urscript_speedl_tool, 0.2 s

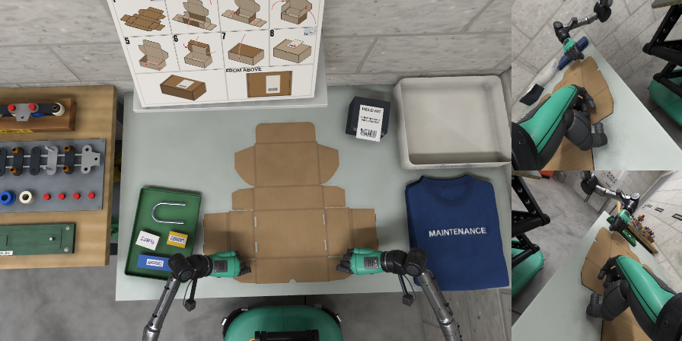R 296 1202 -62, -18 98 -1, -98 -18 -3, 17, tips 17 24 106, 17 70 107, 6 43 75, -10 40 66, -22 39 60. L -67 1203 -70, 17 98 0, -98 17 -2, 17, tips 17 -24 106, 17 -69 107, 6 -44 74, -10 -40 66, -22 -39 60. Base. Camera 1211, 0 98 20, 100 0 0

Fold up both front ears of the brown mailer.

speedl(in_tool([-0.001, -0.013, 0.051, 0.00, 0.00, 0.00]), a=5) # right
rq_move(208) # right
set_thumb([0.000, 0.000, 0.000]) # right
set_index([0.000, 0.000, 0.000]) # right
set_middle([0.000, 0.000, 0.000]) # right
set_ring([0.000, 0.000, 0.000]) # right
set_little([0.000, 0.000, 0.000]) # right
speedl(in_tool([-0.001, 0.011, 0.055, 0.00, 0.00, 0.00]), a=5) # left
rq_move(209) # left
set_thumb([0.000, 0.000, 0.000]) # left
set_index([0.000, 0.000, 0.000]) # left
set_middle([0.000, 0.000, 0.000]) # left
set_ring([0.000, 0.000, 0.000]) # left
set_little([0.000, 0.000, 0.000]) # left
set_base([0.000, 0.000, 0.00])
